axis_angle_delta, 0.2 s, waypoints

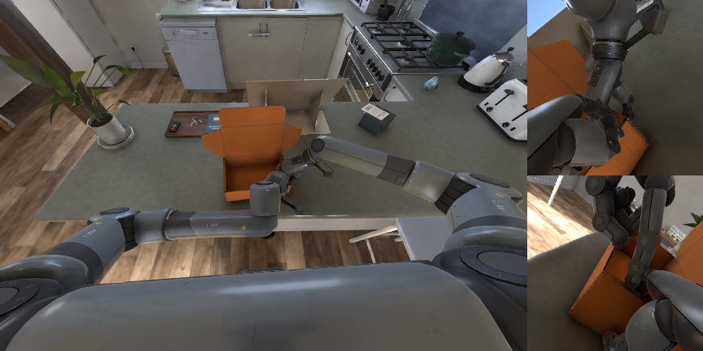R 492 -121 18, -1 13 -99, 1 99 13, 8, tips 17 38 120, 25 62 124, 6 63 124, -14 64 120. L 406 -81 83, 7 -5 -100, -93 35 -8, 0, tips 35 -78 94, 30 -112 120, 6 -40 65, -13 -37 59. Base. Head -4 57. Camera 116 -3 651, 54 -4 -84, -7 -100 0

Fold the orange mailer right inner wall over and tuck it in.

right position: 0.3 -0.1 -0.1; rotation: 0.45 0.65 -0.61 0.2; gripper: 0.6; thumb: -0.1 0.0 0.0; index: 0.0 0.2 0.0; middle: 0.0 0.2 0.0; ring: 0.0 0.0 -0.1
left position: -0.3 0.3 -1.7; rotation: 0.56 0.83 -0.02 4.9; thumb: 0.0 0.0 0.1; index: -0.3 2.7 0.6; middle: 0.0 0.0 0.0; ring: 0.0 0.0 0.0
base: 0.0 0.0 0.0
